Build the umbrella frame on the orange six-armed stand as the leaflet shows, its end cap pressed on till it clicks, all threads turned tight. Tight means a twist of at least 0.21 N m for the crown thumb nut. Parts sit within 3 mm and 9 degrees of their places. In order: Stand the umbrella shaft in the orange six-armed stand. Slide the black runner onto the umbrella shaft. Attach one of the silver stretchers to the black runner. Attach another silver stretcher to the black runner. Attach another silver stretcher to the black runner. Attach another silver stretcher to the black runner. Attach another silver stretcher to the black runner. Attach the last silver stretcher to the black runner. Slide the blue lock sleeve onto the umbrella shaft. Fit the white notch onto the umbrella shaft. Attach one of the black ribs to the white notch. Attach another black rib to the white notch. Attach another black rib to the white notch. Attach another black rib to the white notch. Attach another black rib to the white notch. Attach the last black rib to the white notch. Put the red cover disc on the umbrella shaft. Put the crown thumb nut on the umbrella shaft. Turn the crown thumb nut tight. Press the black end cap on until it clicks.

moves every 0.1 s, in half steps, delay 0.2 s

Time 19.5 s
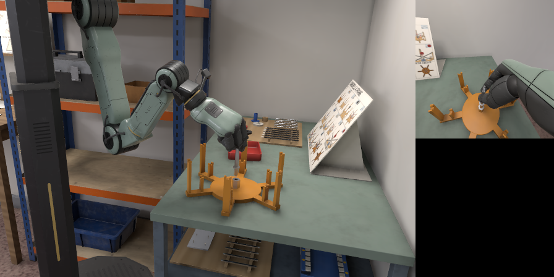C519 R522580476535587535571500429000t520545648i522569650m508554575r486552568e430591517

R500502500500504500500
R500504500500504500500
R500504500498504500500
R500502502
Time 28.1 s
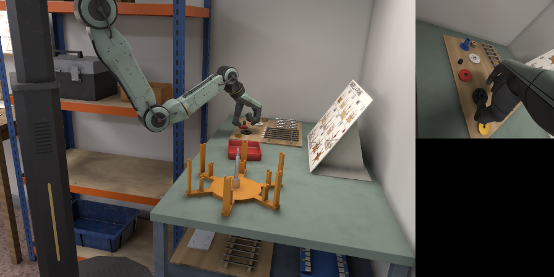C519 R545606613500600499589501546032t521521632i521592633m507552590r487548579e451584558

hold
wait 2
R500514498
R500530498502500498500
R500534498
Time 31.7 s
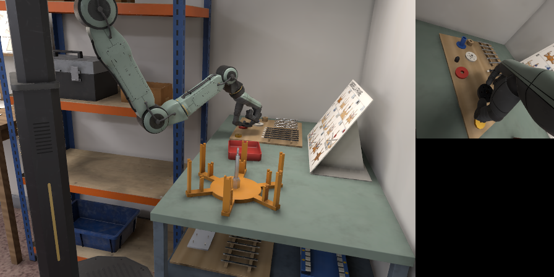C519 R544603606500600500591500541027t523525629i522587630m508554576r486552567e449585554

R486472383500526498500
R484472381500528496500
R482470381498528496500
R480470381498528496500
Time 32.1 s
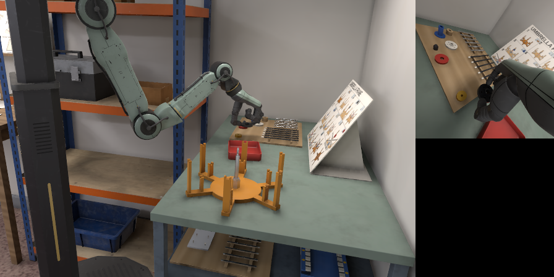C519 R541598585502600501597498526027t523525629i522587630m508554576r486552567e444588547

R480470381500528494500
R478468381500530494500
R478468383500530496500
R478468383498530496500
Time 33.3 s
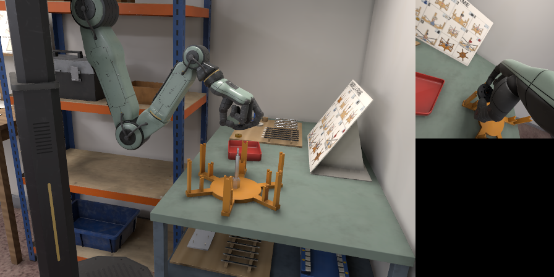C519 R527577507511599498591489459027t523525629i522587630m508554576r486552567e439590529

R493496412502522510500
R494508430502516510500
R496520450502514508500
R499526472
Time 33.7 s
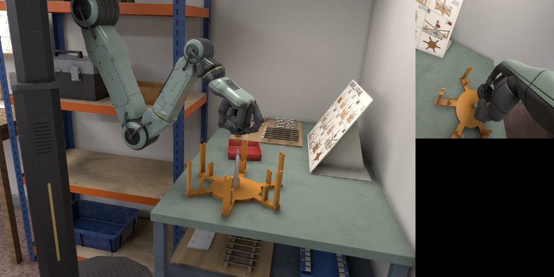C519 R524574484504600499581496441027t523525629i522587630m508554576r486552567e447587520

R500526490498502502500
R500518498
hold
hold
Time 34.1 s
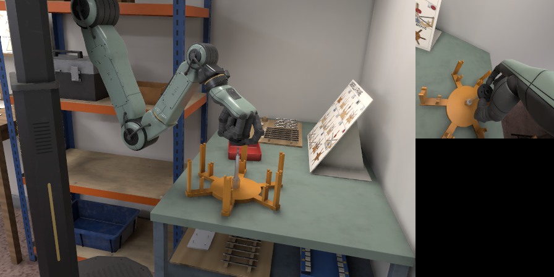C519 R523580477499600500577500437027t523525629i522587630m508554576r486552567e446587518

hold
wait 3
R500502500500502498500
R500506500
R500508500502502498500
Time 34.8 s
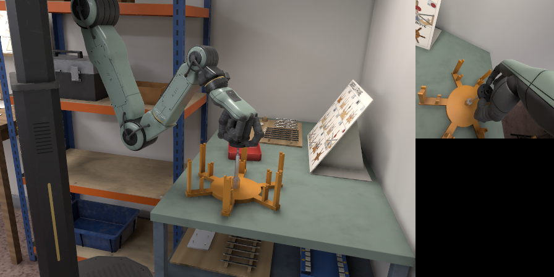C519 R523580477500600499577500436027t523525629i522587630m508554576r486552567e445587518

R502510500
R500510500
R500510500500500498500
R500510500
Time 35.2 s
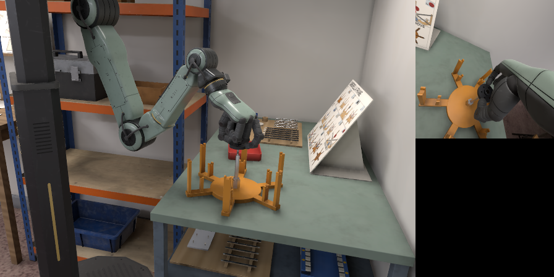C519 R523582477501600500576499435027t523525629i522587630m508554576r486552567e444588519

R500510500
R500512500
R500512500
R500510500t500519493
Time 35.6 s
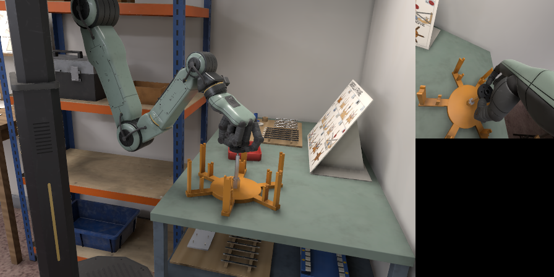C519 R523584477502600500576499435027t523525629i522587630m508554576r486552567e442588520

R500510500
R500512500
R500510500
R500510500
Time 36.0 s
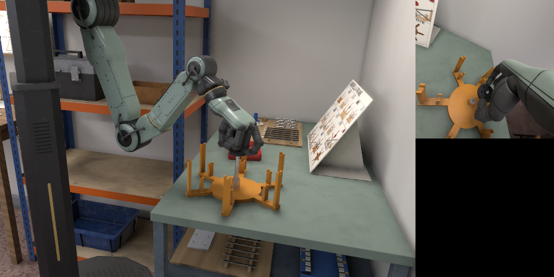C519 R523587477502600500576499435027t522525629i522587630m508554576r486552567e440589520

R498510502
R498508502
R500504500
hold
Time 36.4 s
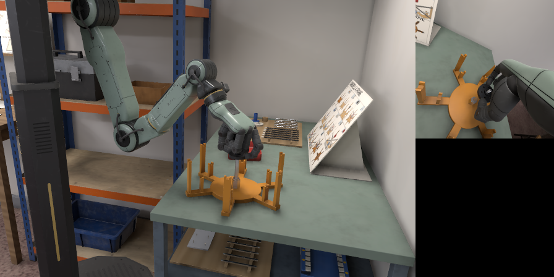C519 R523590477502600500576499435027t522525629i522588630m508554576r486552567e438590522

hold
R500514500
R500530500
R500538500
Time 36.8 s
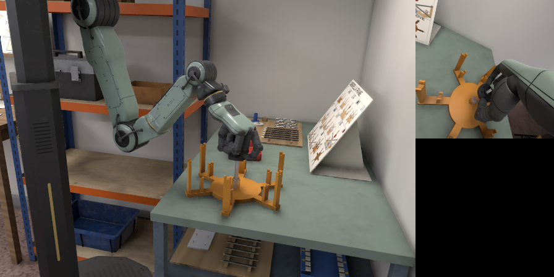C519 R523591477502600500576499435027t522525629i522588630m508554576r486552567e438590522

R500540500
R498540500
R498540500
R498548502
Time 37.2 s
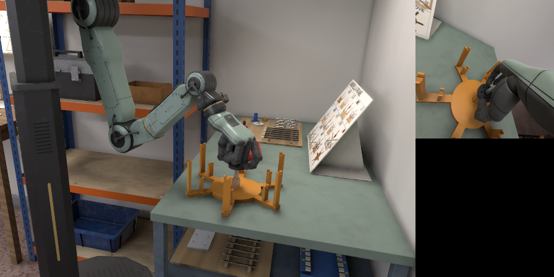C519 R523598477503600500576498435027t523524629i523587630m508555573r486552567e433591524

R502544502t500519494
R500522502
hold
hold
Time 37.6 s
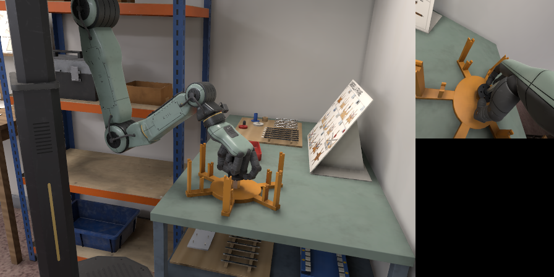C519 R523605477502600501576499435027t523525629i522587630m508554575r486552567e430592526

hold
R500500500500500500500
hold
hold
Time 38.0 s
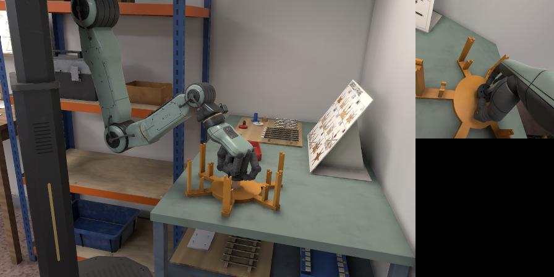C519 R523605477502600501576499435027t523525629i522587630m508554575r486552567e430592526

hold
R500500500500500500500
hold
hold
hold
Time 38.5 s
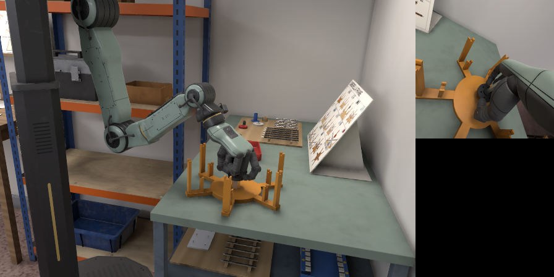C519 R523605477503600502576499435027t523525629i522587630m508554575r486552567e430592526

Rt500514496i502487496
Rt500504499i500496499
Rt500499500i500501500
hold
Rt499499500i500501500
Rt499499500i500501500
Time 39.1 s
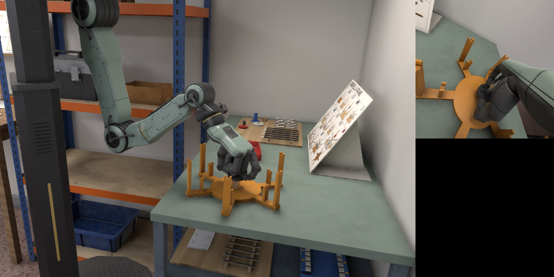C519 R523605477503600502576499435028t524524630i522588631m508554575r486552567e430592526

Rt498496502i499503502
Rt498492508i498507508m500500503r500498504
Rt497494507i498505507m500500507r500499506
Rt496498504m500499513r500499506
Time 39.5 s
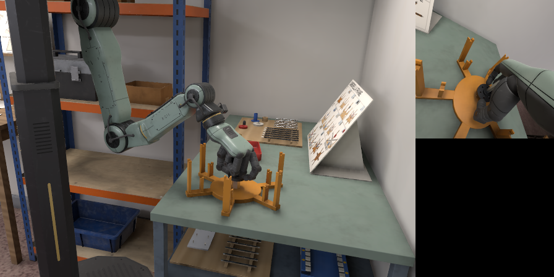C519 R523605476503600502576499435033t522521631i522591632m508554576r486552567e430592526

Rt497501501m500500510r500499507
Rm500500508
Rt502501500m499500508r500498505
Rm499500507
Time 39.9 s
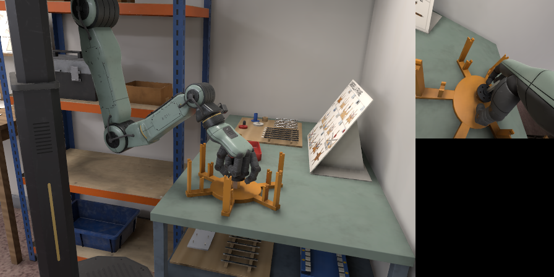C519 R523605476503600502576499435038t519517637i520595638m508553587r487550575e430592526

Rt501500500
Rm500500503
hold
Ri500500501m501499497
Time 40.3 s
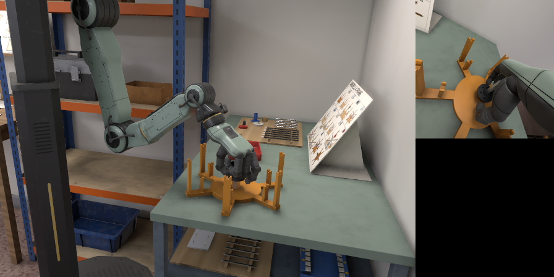C519 R523605477503600501576499435037t520518637i520595638m507553597r487548579e430592526

Rt501497503i499504505m500500496
Rt504487509i499514510m500500496
Rt498478511i500520510m500500497
Rt494477507i501520505
Rt499484501m500500498
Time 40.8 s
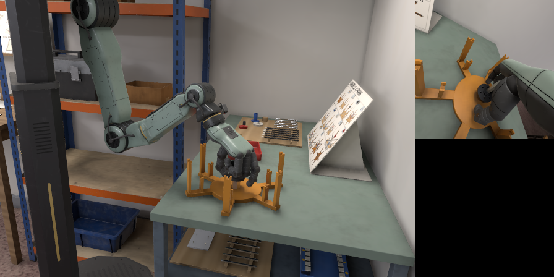C519 R523605476503600501576499435058t522504647i519610648m508553592r487548579e430592526

Rt501491499i500508499m500500498
hold
hold
hold
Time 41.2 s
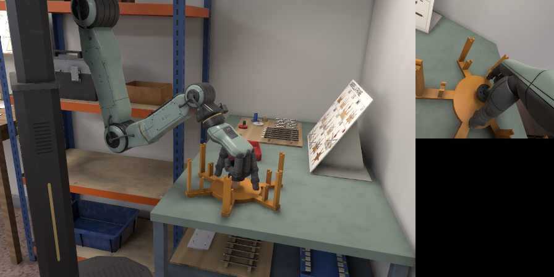C519 R523605476503600501576499435082t520488648i520624649m508553590r487548579e430592526

R496484498498500502500t500502501i500498501
R492466494t500505501i500495501
R494442494t500508501i500491501
R498422498t500511501i500490500
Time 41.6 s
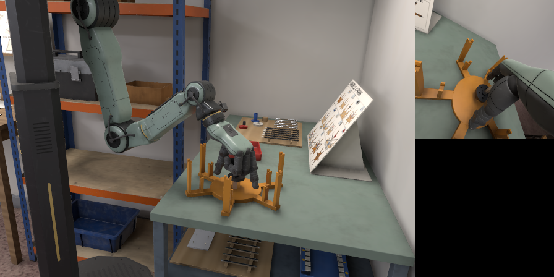C519 R523603476502600501576499435081t519488648i520622649m508553590r487548579e430592525

R500412500t500510501i500490500
R500414500t500507500i500491500
R502422500t500504499i500490500
R502434502500498500500t500502498i500489500
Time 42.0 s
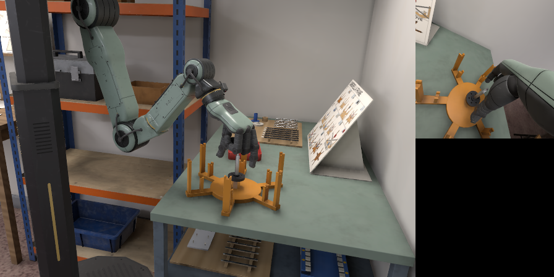C519 R522584475502600500576498435059t520502651i520607650m508553589r487548579e441589519

R510450516498494498500t500506500i500489500
R521460533496488494500t500508500i500490500
R538470559496478490500t500510500i500490500
R551476584494468488500t500510500i500489500
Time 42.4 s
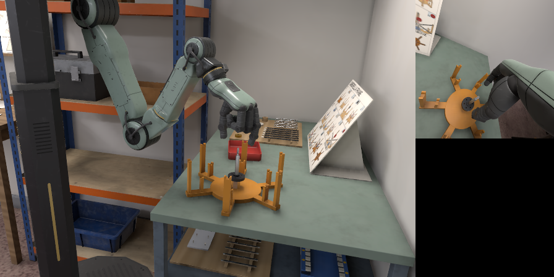C519 R524573478504600499578496438049t520506649i520595650m508553589r487548579e448586516

R559482600496462486500t500510500i501489500
R563486608498458488500t500510500i501489500
R563490610500456490500t500510500i501489500
R563492610504454492500t500511500i501491500
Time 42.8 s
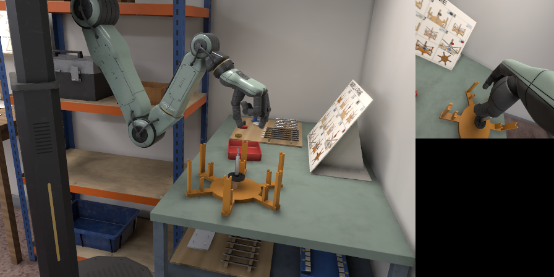C519 R538567500514599498592486463028t520520649i521580650m508553589r487548579e453585522

R563494612506454496500t500511500i500494500
R561492614504454498500t500511500i500496500
R559490614504454500500t500511500
R556490616504454504500t500502499i501497499
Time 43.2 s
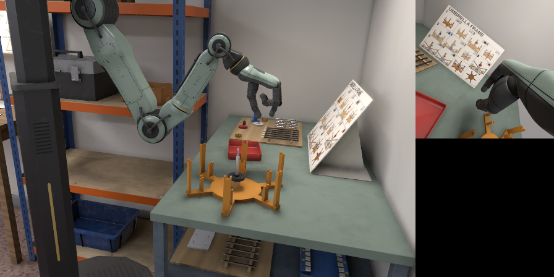C519 R552565525516599505599484497010t520533649i521571651m508553589r487548579e460581527

R554490616504454506500t501509497i502490497m500500499r500500499
R554488618502454506500t500502500i500499500m500500501r500500501
R552484620500454506500t499503501i499503501
R548484620498454506500t499501501m500500501r500500501
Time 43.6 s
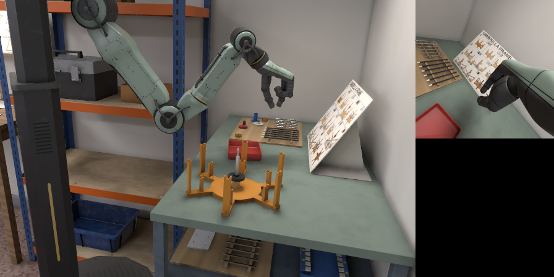C519 R564563550508599510594489531000t520542648i523564649m508553589r487548579e474573533

R546484621498456506500t500506498i501495498m500500498r500500499
R544482621498458506500t500502500i500501500m500500499r500500499
R542480619496458504500
R538478619496460500500t500498501i499504501m500500501
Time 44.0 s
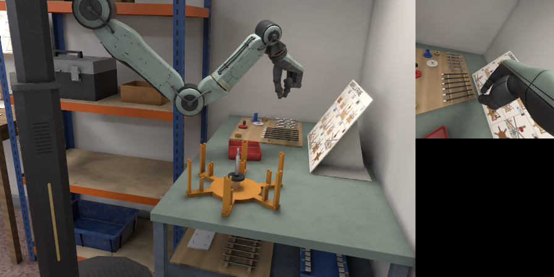C519 R575559577499600508579496561000t520545648i522566649m508553589r487548579e488559543

R535478613498464498500
R531478609498466496500
R529480605500468494500
R527480601502470492500
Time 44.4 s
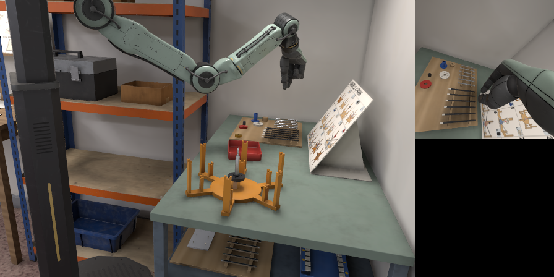C519 R583555602496600504558499582000t520543649i521569650m508553590r487548579e499541556

R523482589504474492500
R520486575506480490500
R514492556508486490500
R511498538506490492500
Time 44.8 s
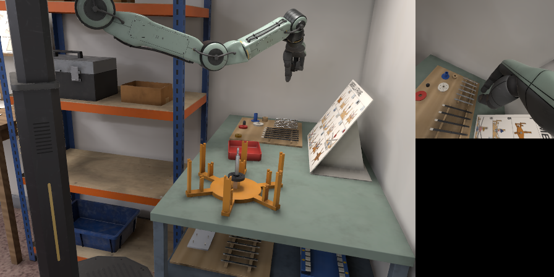C519 R588551622500600505539495592000t520543649i521569650m508553590r487548579e504524565

R507502522504494496500
hold
hold
hold
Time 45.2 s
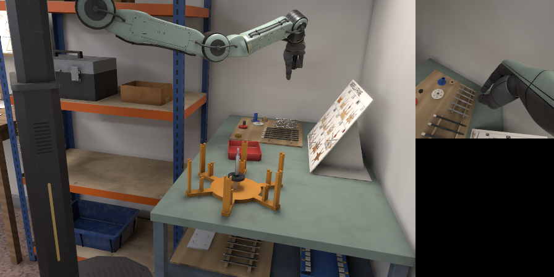C519 R590551628502600508534492594000t520543649i521569650m508553590r487548579e504520567

R500500500
R500506500
R500516500e498522500
R500528500e498534498
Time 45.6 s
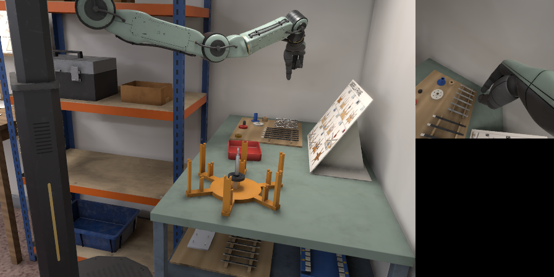C519 R590551628503600508535491593000t520543649i521569650m508553590r487548579e504520567

R500538500e500542500
R500544500e498546500
R500554500e498552498
R500556500e498552498
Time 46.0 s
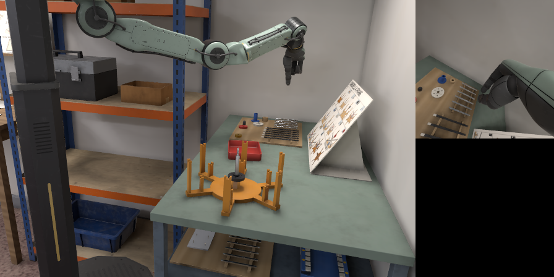C519 R590560628503600508535491593000t520543649i521569650m508553590r487548579e504529567

R500550500e498548500
R500544500e498546500
R500542500e500546500
R500542500e500546500
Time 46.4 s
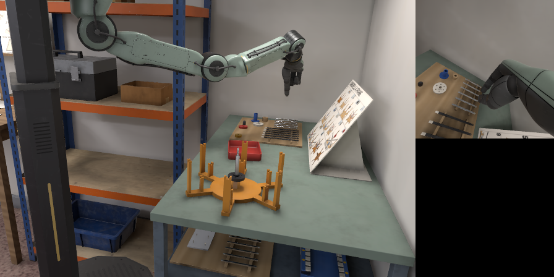C519 R590571628503600508535491593000t520543649i521569650m508553590r487548579e504540567

R500544500e498546500
R500544500e500546500
R500542500e500546500
R500542500e500546500
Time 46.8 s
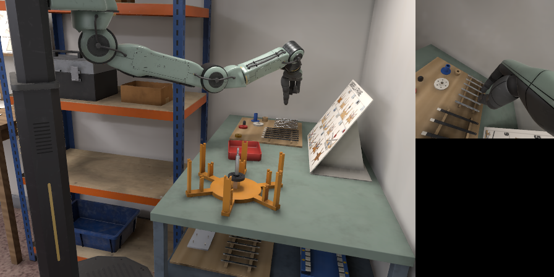C519 R590580628503600508535491593000t520543649i521569650m508553590r487548579e504547567

R500544500e500546500
R500546500e500546500
R500544500e500546500
R500542500e500546500
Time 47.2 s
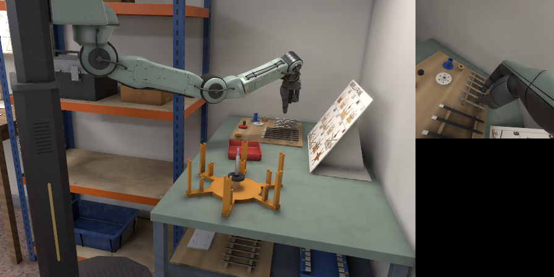C519 R590591628503600508535491593000t520543649i521569650m508553590r487548579e504560567

R500538500e500544500
R500532500e500540500
R500522500e498526500
hold
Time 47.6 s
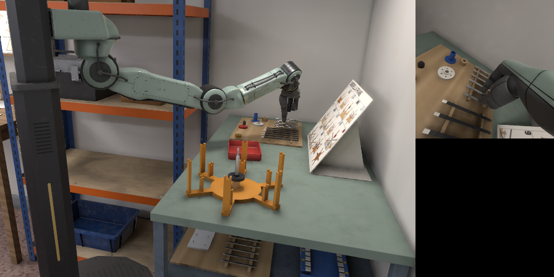C519 R590600628503600508535491593000t520543649i521569650m508553590r487548579e504569567

hold
hold
hold
hold
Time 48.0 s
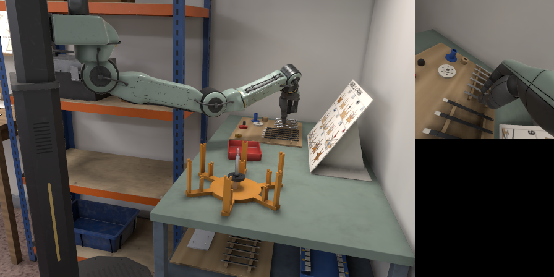C519 R590601628503600508535491593000t520543649i521569650m508553590r487548579e504570567

hold
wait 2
R500518500
R500534498502500500500
R498538498
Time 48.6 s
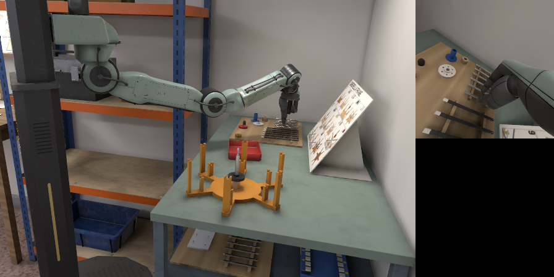C519 R590601628503600508535491593000t520543649i521569650m508553590r487548579e504571567

R500528500
R500516500
hold
hold
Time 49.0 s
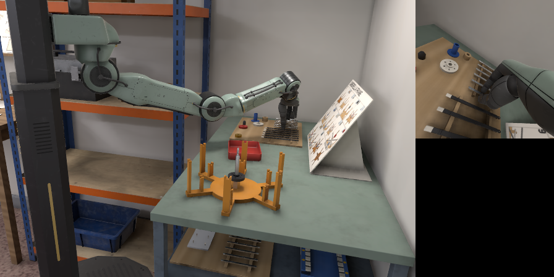C519 R590608628503600509535491593000t520543649i521569650m508553590r487548579e503574566

hold
Rt500502500i500499500
Rt500506500i501496500
hold
Rt500501500i500499500
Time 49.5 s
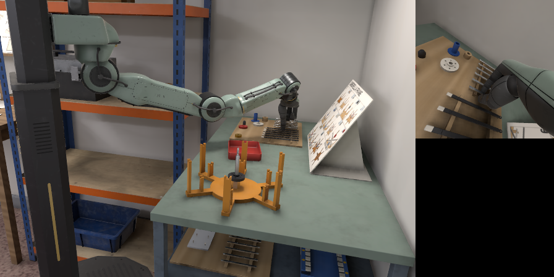C519 R590609628503600509535491593000t520545649i522569650m508553590r487548579e503575566

Rt501505498i501495498m500500499r500500499
Rt501510496i501490496m500499496r500500497
Rt501513495i502488495r500500496
Rm500500496
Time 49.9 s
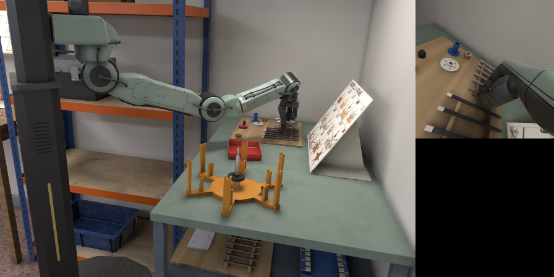C519 R590609628503600509535491593000t520546649i522567650m508552588r487548578e503575566

Ri502488496m500500496r500500497
Rt502512496m500500496r500500497
Rm500500496r500500497
R500494502m500500496r500501497
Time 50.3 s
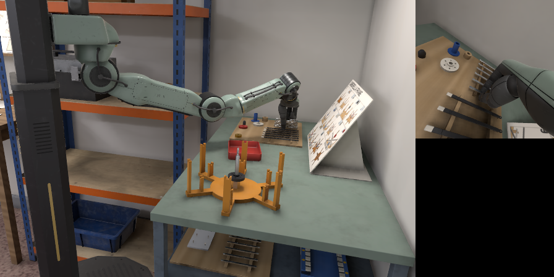C519 R590609628503600509535491593000t519547648i522567650m508552583r487548574e503575566

R500486502m500500496r500501497
R498480500
R498476498m500501497r500501497
R500474500
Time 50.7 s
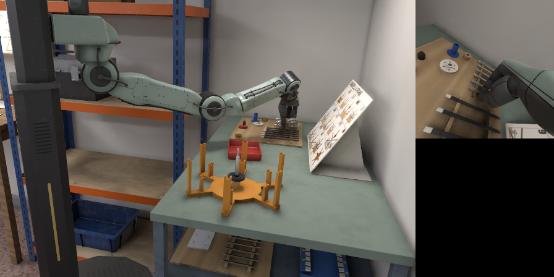C519 R590607628503600509535491593000t519547648i522567650m508552579r487549570e503574566

R502474500
R500478500m500501499r500502499
R500486500
R500494500
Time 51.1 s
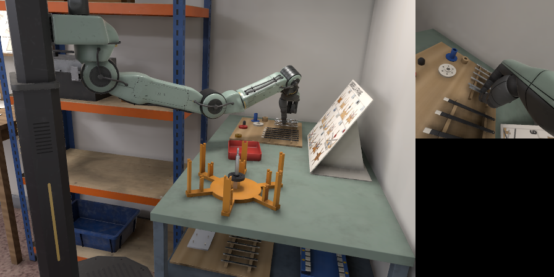C519 R590600628503600509535491593000t519547648i522567650m508554576r487551568e504571566

hold
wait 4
R500498500
R500494500
R500486500e500486500
